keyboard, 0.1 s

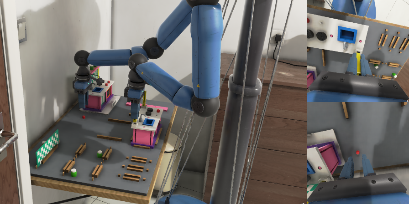R -282 689 1501, 1 100 0, -18 1 -98, 28. L -32 625 1286, 0 100 0, -18 0 -98, 12. Base. Camera 1536, 3 40 92, 100 -7 0

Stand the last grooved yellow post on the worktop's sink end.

R> a1 f9 L> f1 x11
